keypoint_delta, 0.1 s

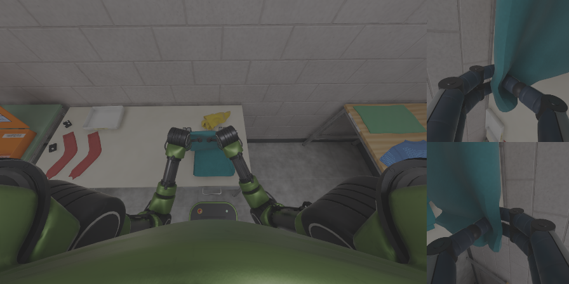R 47 688 429, -3 59 81, -1 -81 59, 2, tips 0 -15 143, 12 4 146, -12 4 147. L -144 688 424, -2 59 81, 1 81 -59, 2, tips 0 12 143, 12 -7 147, -12 -6 146. Base. Head 0 62. Camera 1824, 0 88 47, 100 0 0

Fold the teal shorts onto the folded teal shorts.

R499500500501496502501503497t500528485i500477487m500474485 L499500500499496502499503497t500471484i500526485m500524485 B495483503
